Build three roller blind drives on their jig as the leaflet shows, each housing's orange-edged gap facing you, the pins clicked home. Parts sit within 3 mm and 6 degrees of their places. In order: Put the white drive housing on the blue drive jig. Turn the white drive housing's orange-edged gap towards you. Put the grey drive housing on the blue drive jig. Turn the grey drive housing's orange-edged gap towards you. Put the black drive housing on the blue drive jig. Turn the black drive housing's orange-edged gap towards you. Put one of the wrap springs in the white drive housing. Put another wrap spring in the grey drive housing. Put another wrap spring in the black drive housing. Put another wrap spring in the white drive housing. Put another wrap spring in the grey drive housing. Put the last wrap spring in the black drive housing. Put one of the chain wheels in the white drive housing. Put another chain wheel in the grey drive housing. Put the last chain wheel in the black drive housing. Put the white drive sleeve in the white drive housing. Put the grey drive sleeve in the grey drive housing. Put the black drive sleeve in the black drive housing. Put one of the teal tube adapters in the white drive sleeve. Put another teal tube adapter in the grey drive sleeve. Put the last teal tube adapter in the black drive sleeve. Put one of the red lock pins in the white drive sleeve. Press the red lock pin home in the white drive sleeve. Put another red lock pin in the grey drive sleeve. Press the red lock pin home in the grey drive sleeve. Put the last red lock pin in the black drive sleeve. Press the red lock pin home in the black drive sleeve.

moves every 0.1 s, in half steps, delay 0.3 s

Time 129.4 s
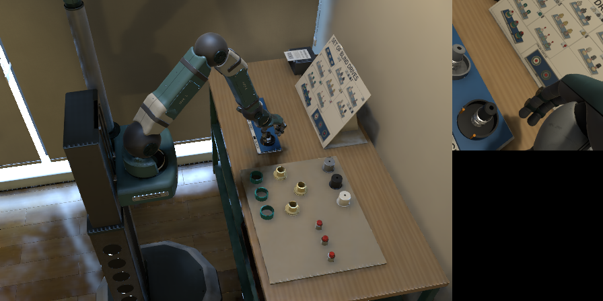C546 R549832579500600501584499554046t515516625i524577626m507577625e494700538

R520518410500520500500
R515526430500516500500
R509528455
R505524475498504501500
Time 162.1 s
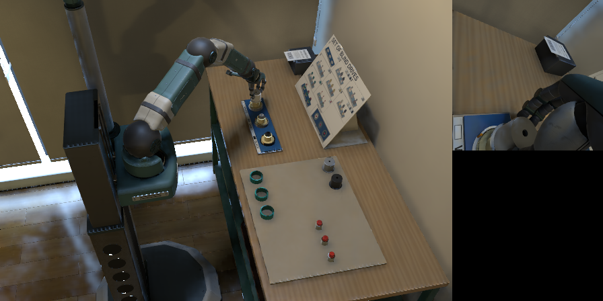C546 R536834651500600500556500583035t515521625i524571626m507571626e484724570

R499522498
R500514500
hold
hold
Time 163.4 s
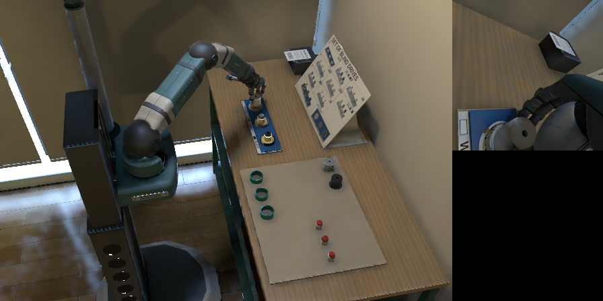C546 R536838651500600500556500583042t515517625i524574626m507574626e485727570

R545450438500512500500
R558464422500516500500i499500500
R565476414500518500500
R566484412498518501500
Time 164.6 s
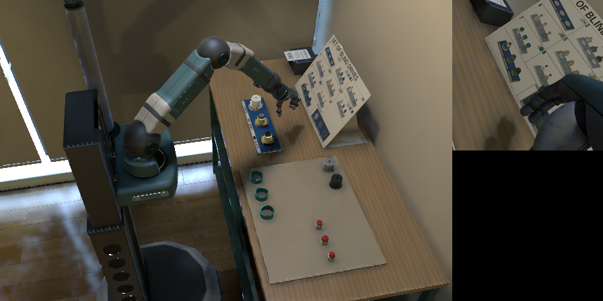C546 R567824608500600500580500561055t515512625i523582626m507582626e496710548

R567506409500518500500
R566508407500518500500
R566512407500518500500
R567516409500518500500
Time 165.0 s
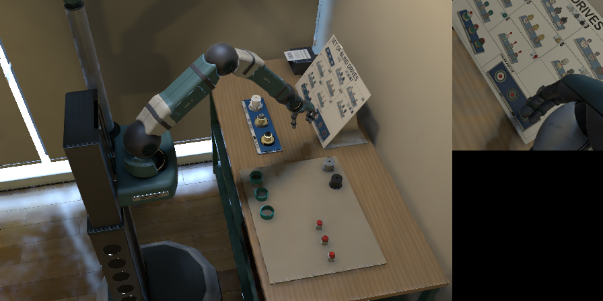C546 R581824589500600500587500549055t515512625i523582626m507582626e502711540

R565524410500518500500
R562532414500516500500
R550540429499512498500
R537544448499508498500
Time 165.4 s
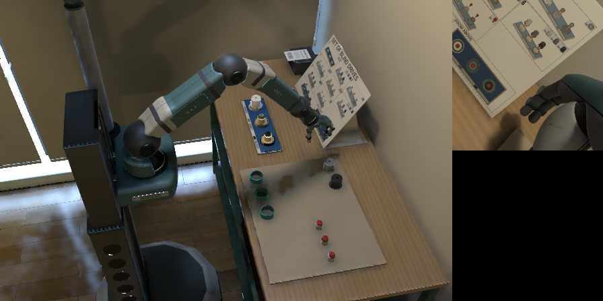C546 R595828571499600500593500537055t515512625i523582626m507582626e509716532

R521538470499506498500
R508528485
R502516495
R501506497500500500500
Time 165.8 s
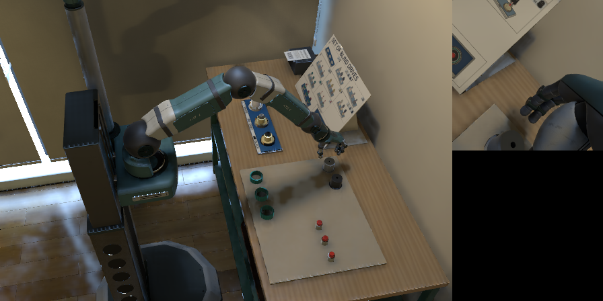C546 R603836560500600500595500530055t515512625i523582626m507582626e515724528

hold
hold
R499516498t500504500i500495500m500494500
R499532498
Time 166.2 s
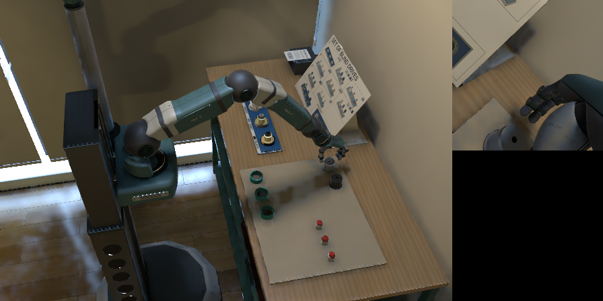C546 R603838559500600500595500530055t515512625i523582626m507582626e515725528

R499534498t500505500i500495500m500494500
R499522498t500505500i500494500m500494500
R499510498i500494500m500494500
Rt499504500i500494500m500494500
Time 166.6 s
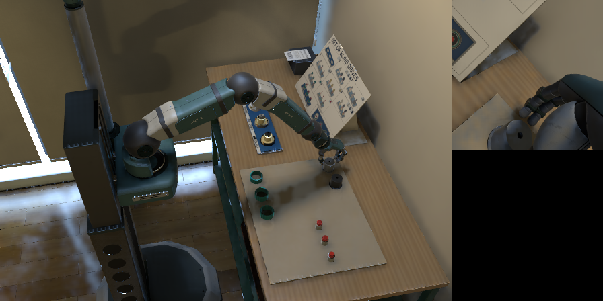C546 R603843559500600500595500530047t516515625i523577626m507576626e517728528

Rt499505500i500494500m500494500
Rt500502499i500498499m500498499
Rt501507499i500497499m500497499
Rt501512498i500495499m499495498
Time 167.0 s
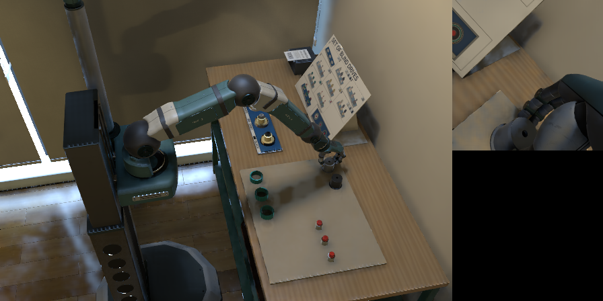C546 R603845559500600500595500530037t515518625i524571626m507570626e517729528

Rt501515497i499494499m499494498
R500498500
R500490500t501514497i499492498m500492497
R498480501
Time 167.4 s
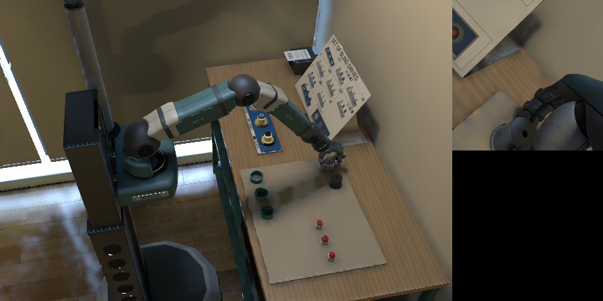C546 R603845559500600500595500530035t515520625i524570626m506570626e517729528

R495462507
R487446515500498500500
R466438535500492500500
R447440555500488500500
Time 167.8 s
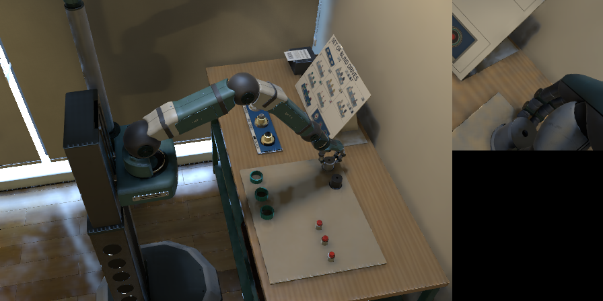C546 R602841559500600500595500530035t516520624i524570625m506569625e516726528

R434452570500484500500
R429466577500484500500
R424480580501482502500
R422486581499482503500
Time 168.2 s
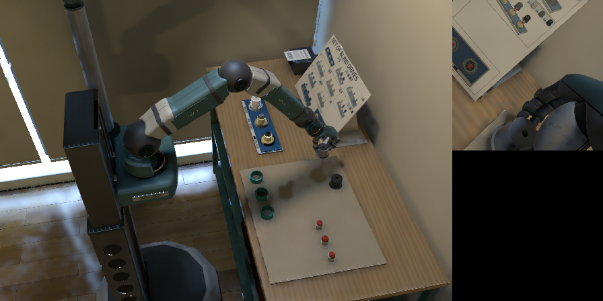C546 R593829569501600500593499537035t516520624i524570625m506569625e509715532

R423492583498480501500
R422496585500480500500
R421500584501482502500
R421500584501480502500
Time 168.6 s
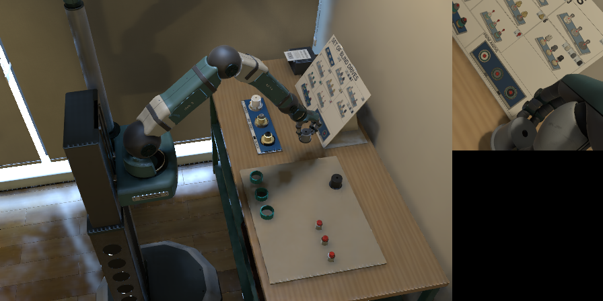C546 R577825586500600500587500549035t516520624i524570625m506569625e501708539

R423500583500480500500
R421502584500480500500
R421506584501480502500
R422508581500480500500
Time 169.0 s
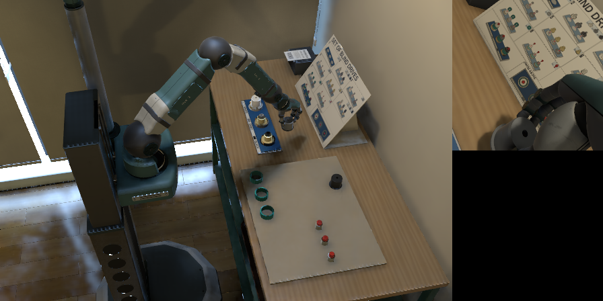C546 R561825602500600500579500561035t516520624i524570625m506569625e495706546

R431510572500482500500
R444512559500486500500
R462514541501492502500
R477514525501496502500
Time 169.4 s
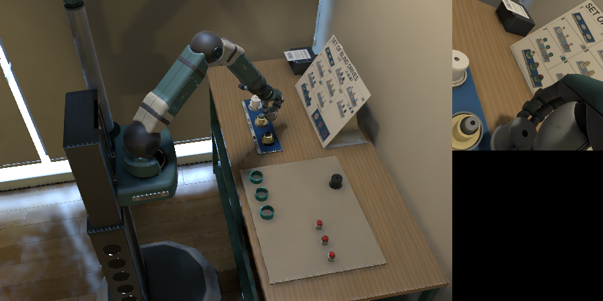C546 R546827618500600500570500572035t516520624i524570625m506569625e489707554

R487510511500498500500
hold
R498500501502500499500
hold
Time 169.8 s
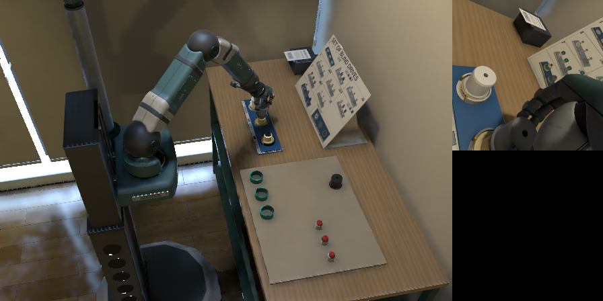C546 R541830624500600500566501575035t516520624i524570625m506569625e487709558

hold
R500504500
R502510499
R502514499m500493498
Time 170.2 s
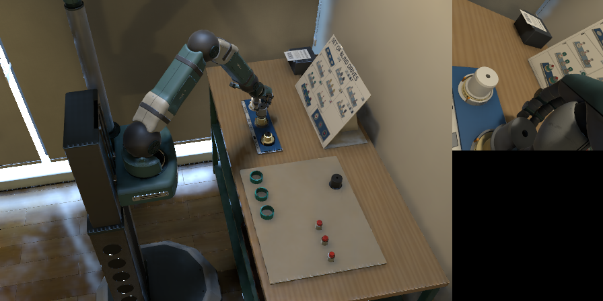C546 R540830624500600500566500575035t516520624i524570625m506569625e487709558

R502516499
R500522500
R500528500
R500530500
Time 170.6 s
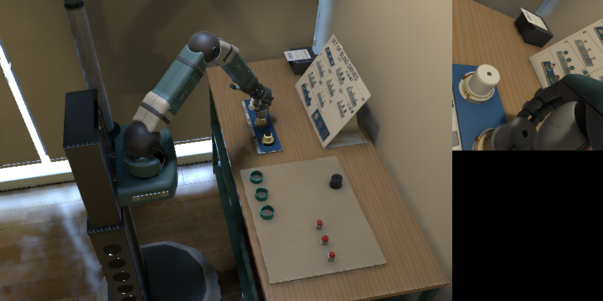C546 R541833624500600500566500575035t516520624i524570625m506569625e488711559

R500530500
R500522500
R499514498
hold
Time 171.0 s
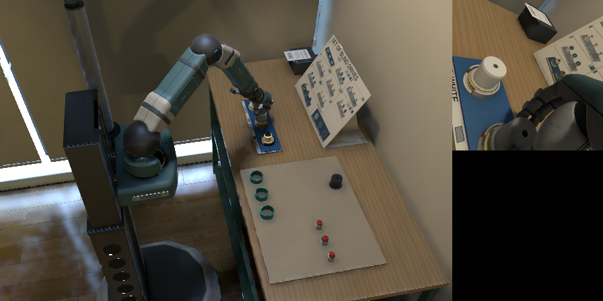C546 R541839624500600500566500575035t516520624i524570625m506569625e489715560

hold
hold
R500498500t500507499i499496499m500497499
R500496500t500501500i500499500m500499500
R500490500t500498500i500502500m500502500
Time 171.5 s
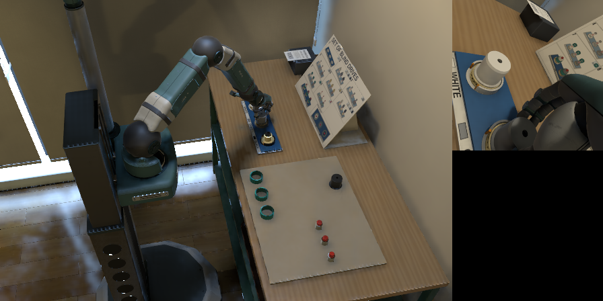C546 R541840624500600500566500575035t516520624i524570625m506569625e490717561

R500486500t500496500i500504500m500504500
R500480500t500491500i500512500m500512500
R504474496t500492500m500511500
R518464478500504500500t500497500i500507500m500507500
R535458454500510500500
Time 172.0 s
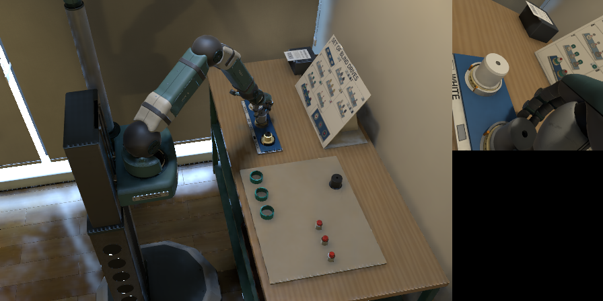C546 R541838624500600500566500575042t515516624i524573625m506573625e489715560

R552466430500516500500
R562476418498520501500
R568486413498520501500
R571490409500520500500
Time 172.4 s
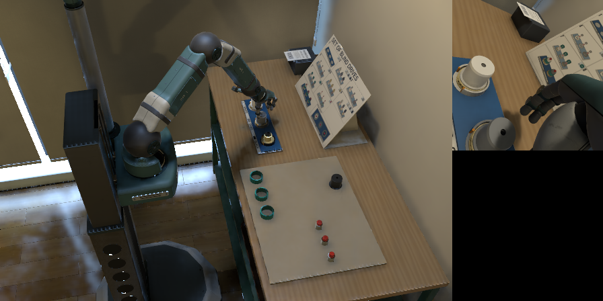C546 R545831618500600500570499571056t515511624i524582625m506582625e490709554

R570492407500522500500
R570494407500522500500
R572498406500520500500
R572500406500520500500
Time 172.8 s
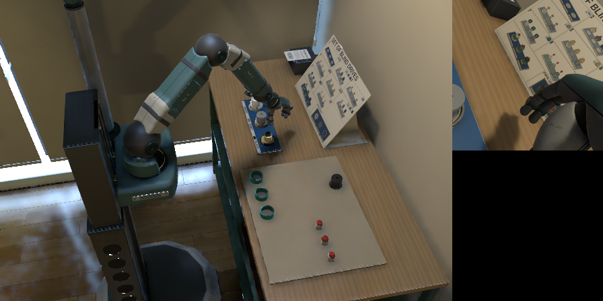C546 R559828600500600500580500560055t515511624i524582625m506582625e495706545

R570500407500520500500
R570500407500520500500
R572502406500520500500
R571504405500520500500
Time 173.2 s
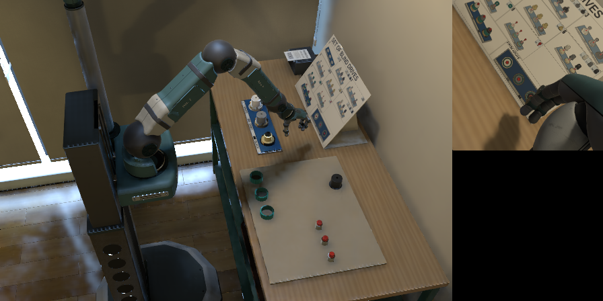C546 R574828582500600500588500547055t515511624i524582625m506582625e501707536

R569508406499518498500
R568510408499518498500
R568516408500518500500
R568522411500518500500
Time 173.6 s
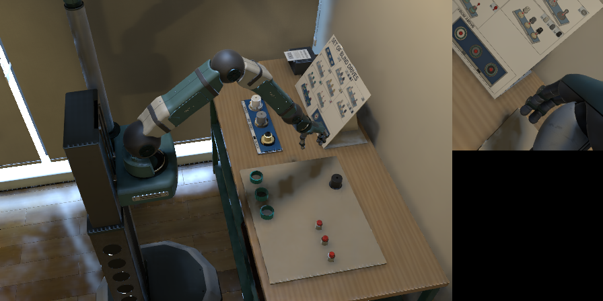C546 R588828563499600500594500534055t515511624i524582625m506582625e508711528

R557528425499514498500
R542532441499510498500
R524532463499506498500
R513526480
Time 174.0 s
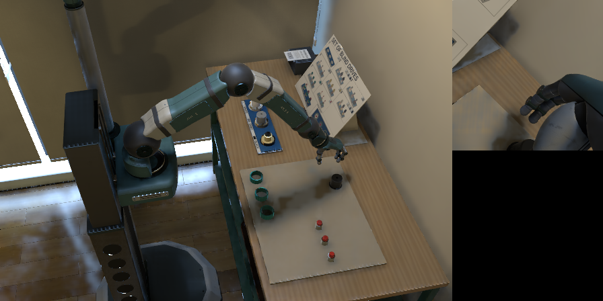C546 R602832545499600500598501522055t515511624i524582625m506582625e514718520

R505514493
hold
hold
R499500498
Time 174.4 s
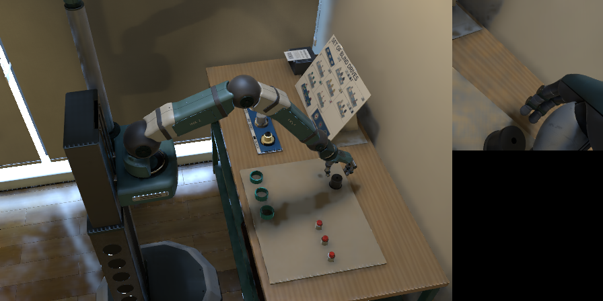C546 R607838539500600500598500518055t515511624i524582625m506582625e517724518

R499504498t500507500i500495500m500495500
R499518498
R499530498i500495500m500495500
R499532498t500504500i500495500m500495500
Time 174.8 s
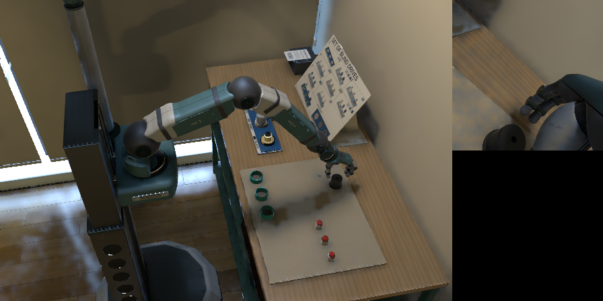C546 R607839538500600500598500518053t515513625i524581626m506581625e517724518

R499524498t500504500i500495500m500495500
Ri500494500m500495500
R500504500t500504500i500494500m500495500
Rt500503499i500498499m500499499
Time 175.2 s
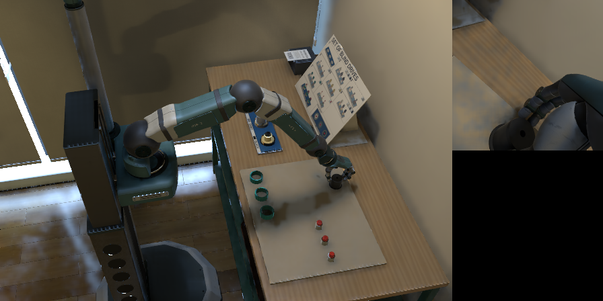C546 R607844538500600500598500518040t516519625i524574626m506574625e519728519

Rt500508498i499497499m500497499
Rt501513497i499495499m500495498
R500500500t501513498i499494499
Rt501513498i499493499m500494499
R500498500
R500492500
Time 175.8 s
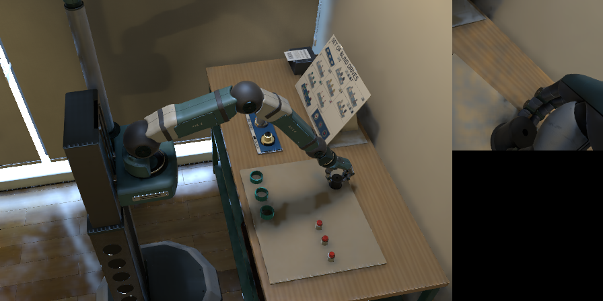C546 R607845538500600500598500518036t515521624i524572625m507572625e519728519

R500480500m500494498
R496462504
R487448513500498500500
R469440531500494500500
R451440549500490500500
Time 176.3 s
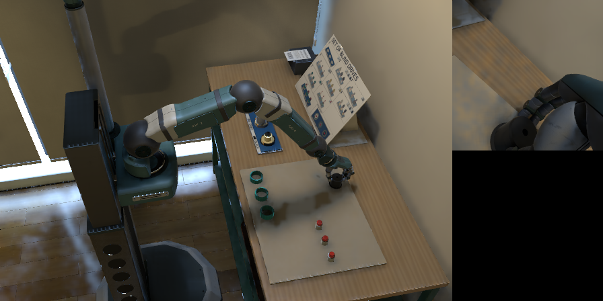C546 R607842538500600500598500518036t516521624i524572625m507572625e518725518

R437450562501488502500
R429464569501486502500
R426478572499484503500
R424486576498482501500
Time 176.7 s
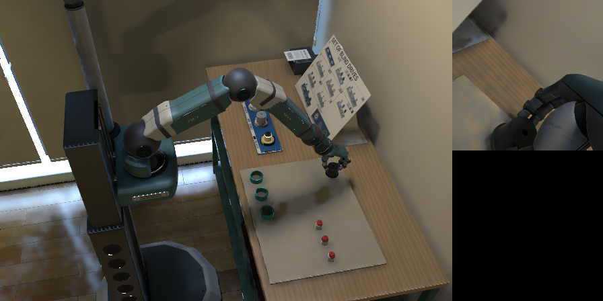C546 R599830545501600500597499523036t516521624i524572625m507572625e511713522

R422492577500482500500
R422496577501482502500
R424498577501482502500
R424500577501482502500
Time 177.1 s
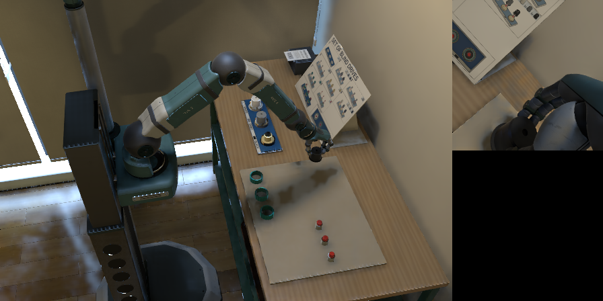C546 R584825560501600500594500534036t516521624i524572625m507572625e503705528

R424502576500480500500
R422504577500480500500
R422506577501480502500
R424508576501480502500
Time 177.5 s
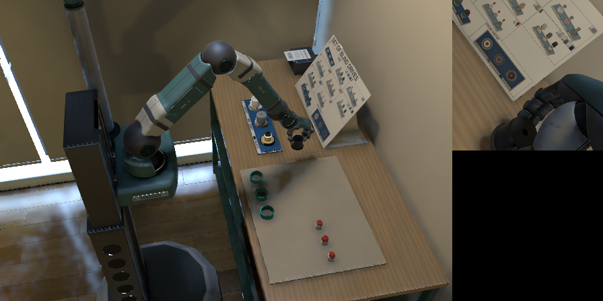C546 R568825575500600500589500546036t516521624i524572625m507572625e497701535

R433510567500482500500
R446512553500486500500
R462516536501490502500
R476516523
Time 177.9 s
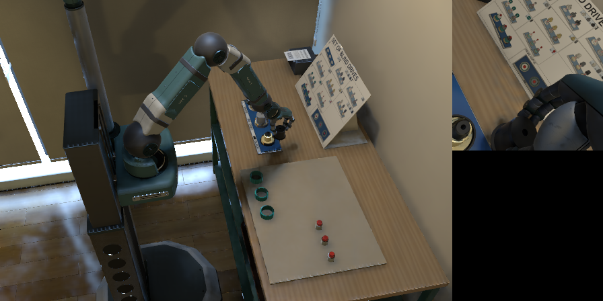C546 R552827590500600500581500559036t516521624i524572625m507572625e491700543

hold
R496502504
hold
hold
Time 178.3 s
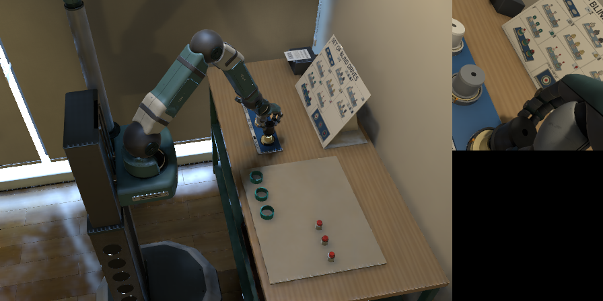C546 R546830597500600500577500563036t516521624i524572625m507572625e490702546

R500506500
R502510499
R502514499
R502518499
